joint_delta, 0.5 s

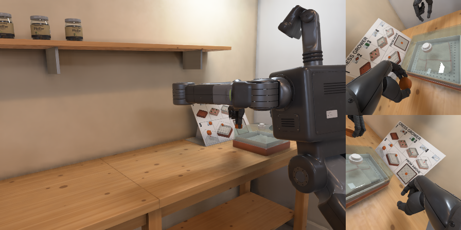R joints 80 67 -71 85 110 -55 -29, 559 -338 832, -2 18 -98, 76 64 10, 8, tips 15 30 124, 15 63 125, 6 44 74, -10 40 66, -21 39 60. L joints 97 31 -90 118 56 -71 62, 464 4 845, 0 0 -100, -86 52 0, 30, tips 15 -23 124, 25 -67 125, 6 -69 125, -10 -43 56, -22 -42 51. Torso joints 183. Base. Camera -650 854 1156, 90 -39 -18, -40 -92 -2

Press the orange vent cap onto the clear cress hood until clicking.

R502501500502499499502501i499500500m500500500r500500500l500500500 L558294534352551442535485t502475492i498513497m500514495r500500500l500500500 T499 B500500500
